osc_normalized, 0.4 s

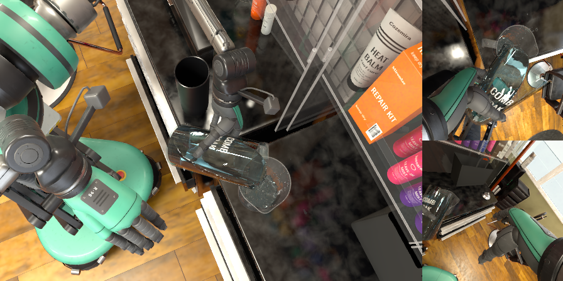R 426 72 386, 0 0 -100, 100 0 0, 96, tips 15 -12 123, 21 106 124, 4 106 125, -13 107 122, -28 104 102. L 446 267 185, 0 -88 -48, -23 -47 85, 94, tips 14 9 124, 20 -100 125, 4 -98 125, -13 -98 121, -28 -92 108. Camera 577 78 1030, -17 24 -96, 81 59 1

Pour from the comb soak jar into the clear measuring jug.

[0.000, 0.000, 0.000, 0.000, 0.000, 0.000, -1.00, 0.000, 0.000, 0.000, 0.000, 0.000, 0.000, 0.000, 0.000, 0.000, 0.000, 0.000, 0.000, 0.000, 0.000, 0.000, 0.002, -0.005, 0.011, -0.006, 0.030, 0.001, -0.64, 0.000, 0.000, 0.000, 0.000, 0.000, 0.000, 0.000, 0.000, 0.000, 0.000, 0.000, 0.000, 0.000, 0.000, 0.000]
